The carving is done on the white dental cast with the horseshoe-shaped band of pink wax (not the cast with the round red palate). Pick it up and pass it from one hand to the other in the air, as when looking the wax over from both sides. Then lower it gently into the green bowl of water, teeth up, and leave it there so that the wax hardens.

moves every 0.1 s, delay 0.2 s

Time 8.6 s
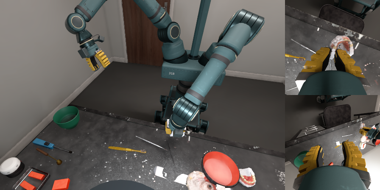C540 R451584395543589483583454468048e478503462 L528634347491596527599510498007e583537379

R518547463492503480500 L456497510508474501500
R519546464493503482500 L455497510508474501500
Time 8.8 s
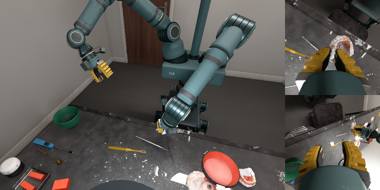C540 R455594387555580476574440469048e472512457 L518633349485594530598510518007e579540380

R521541470494502487500 L455497510508474501500
R523537477496502491500 L455497511508474501500
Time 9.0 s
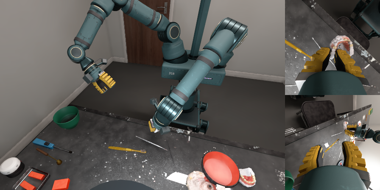C540 R459604380565571472565429471048e466522452 L509632351478592532593509537007e575544382

R523531484 L456497510507475501500
R523527488 L458497510507476500500
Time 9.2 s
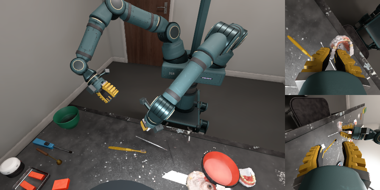C540 R464612375569565469559424473048e464529449 L499632353472590532584507554007e571547384

R518520492 L467497507506481500500
R511513496 L480498504504487501500
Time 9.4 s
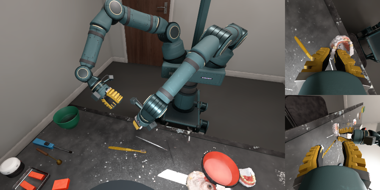C540 R469618372570564468558423473048e463533446 L490631355467589532573503568007e567551387

R505506498 L491499502
L497500501
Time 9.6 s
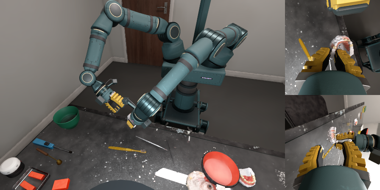C540 R471621371570564468558423473048e463534445 L486631356463588531566501575007e565552388

L500500500500500500500
R500500500
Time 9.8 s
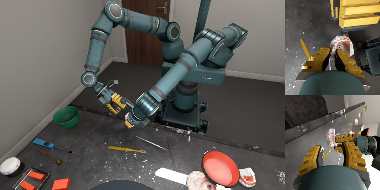C540 R472621371570564468558423473048e463535445 L485631357462587531565501576007e564553388

R501500500
R503503499
R505506498499500500500
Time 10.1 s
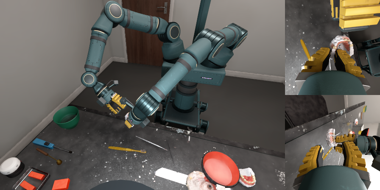C540 R472621371570564468558423473048e463534445 L485631357462587531565501576007e564553388

R509511496
R511514495499499500500
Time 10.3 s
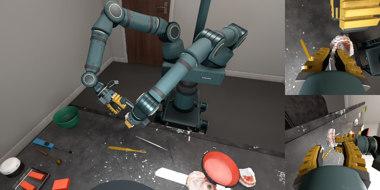C540 R472622370570564468558423473048e463535444 L485631357462587531565501576007e564553388

R512513494499499500500
R511511495
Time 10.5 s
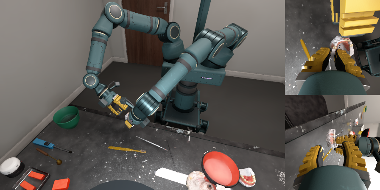C540 R475625369570564468558423474048e463537443 L485631357462587531565501576007e564553388

R508507497
R505505498
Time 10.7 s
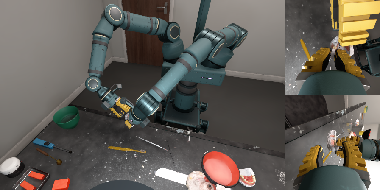C540 R477628368570564468559423475048e463539442 L485631357462587531565501576007e564553388

hold
hold
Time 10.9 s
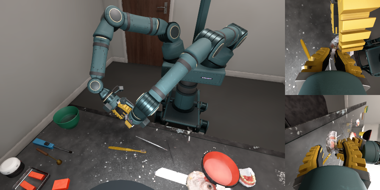C540 R479629367570564468559423475048e463539441 L485631357462587531565501576007e564553388

hold
R500500500500500500460
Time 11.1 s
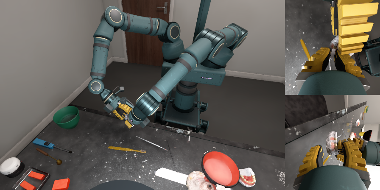C540 R479629367570564468559423475048e463539441 L485631357462587531565501576007e564553388

R500500500500500500460
R500500500500500500460
hold
R500500500500500500460
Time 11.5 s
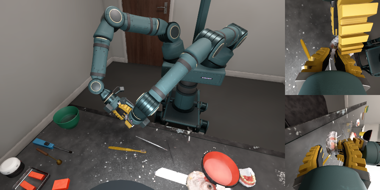C540 R479629367570564468559423475047e463539441 L485631357462587531565501576007e564553388

hold
hold
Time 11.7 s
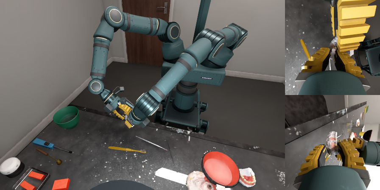C540 R479629367570564468559423475025e463539441 L485631357462587531565501576007e564553388

hold
hold
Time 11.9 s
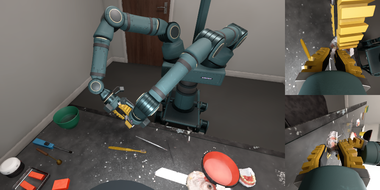C540 R478629367570564468559423475024e463539441 L485631356462588530565501576007e564553388

hold
hold
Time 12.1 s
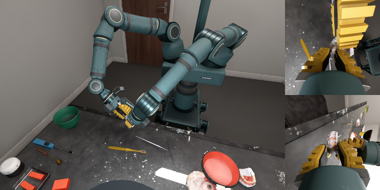C540 R478629367570564468559423475024e463539441 L485631357463588530565501576007e564553388

L499500501500500500515
hold
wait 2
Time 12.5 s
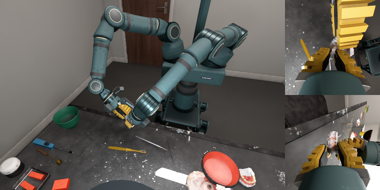C540 R478629368570564468559423474024e463539441 L485631357463588530565501576007e564553388

hold
hold
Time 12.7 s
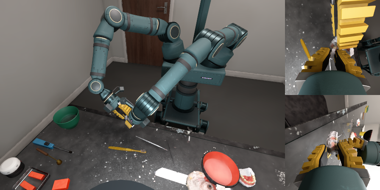C540 R479629367570564468559423475023e463539441 L485631357463588530565501576022e564553388

L501499499
L502496498
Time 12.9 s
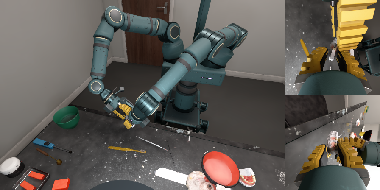C540 R479629367570564468559423475023e463539441 L485631357463588530565501576023e564553388

L505490496
L508483494
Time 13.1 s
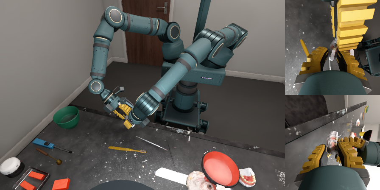C540 R479629367570564468559423475023e463539441 L485630356463588530565501576023e564552388

L513476491
L519472490
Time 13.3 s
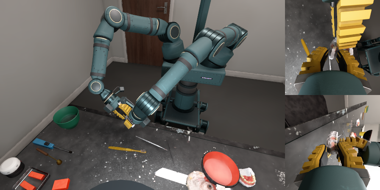C540 R479629367570564468559423475023e463539441 L486628356463588531565501576023e566549388

R498501500 L527473489
R493504500500501500500 L536476489
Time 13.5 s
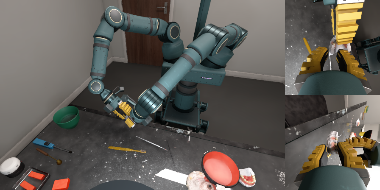C540 R479629367570564468559423475023e463539441 L489623354462588530565501576023e569544387

R486510501 L543480489
R478516502501501501500 L547482489e537469490
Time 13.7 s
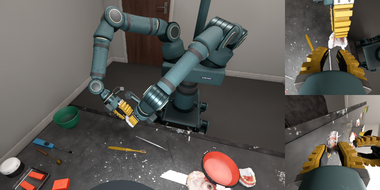C540 R478630367570564468559423474023e463540441 L497616351462588530565502576023e574537385

R473520502501502502500 L546484490
R470521501501502502500 L545485490
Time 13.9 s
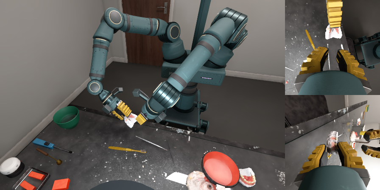C540 R475632368570564467558423474023e462543441 L505613349462588530565502576023e582530383

R473521501501502501500 L538487492
R477519501501502501500 L527491494
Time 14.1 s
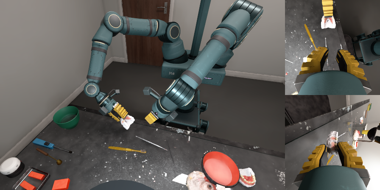C540 R469636368568565467559424472023e461548440 L514610347462588530565502576023e589525382

R485517501 L515495497
R492514501 L506498499
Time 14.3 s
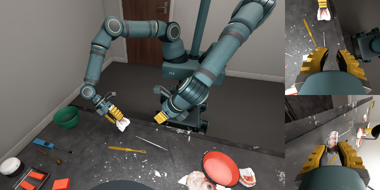C540 R463640368568566467559425471023e460553440 L522607346462587530565502576023e593522382

R498511500
R499507500
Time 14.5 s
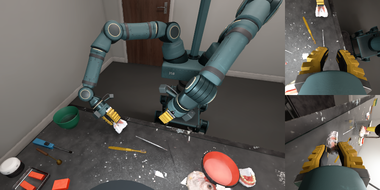C540 R461644368567566466559425470023e460556439 L524606345462588530565501576023e594521382

hold
R500501500 L500500500
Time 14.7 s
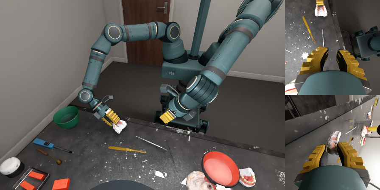C540 R460646368567566466559425470022e460557439 L524606345462588530565501576023e594521382

hold
hold
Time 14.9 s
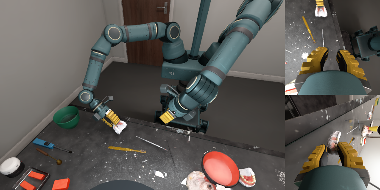C540 R460646368567566466559425470022e460557439 L524606345463588530565501576023e594521382

R500499500500500500540
R500498500500500500540
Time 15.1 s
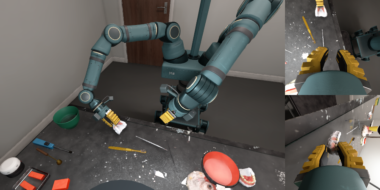C540 R460646368567567466559425470022e460557439 L524606345463588530565501576023e594521382

R500497500500500500540
R500496500500500500540
R500494500500500500540
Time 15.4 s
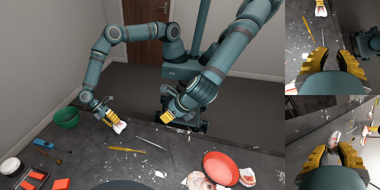C540 R460646368567567466560425470022e460557439 L524606345463588530565501576023e594521382

R499493501500500500532
R493496504
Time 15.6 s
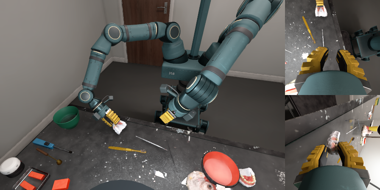C540 R461644368567566466559425470042e460555439 L524606345463588530565501576023e594521382

R490496505
R492492504
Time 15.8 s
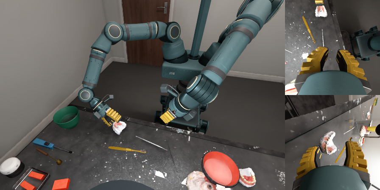C540 R461643368567567466559425470064e460554439 L524606345462588530565501576023e594521382

R495489503
R497487501
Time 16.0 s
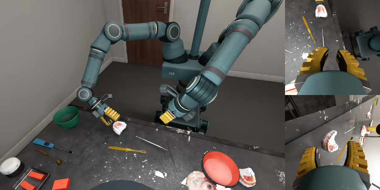C540 R458642369566567466560425470066e460554440 L524607345463588530565501576023e594521382

R498485500
R501485499
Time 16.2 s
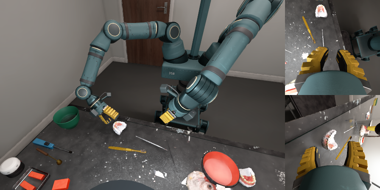C540 R457639370566567466560426470066e460552441 L524606345463588530565501576023e594521382

R504489498
R503494498
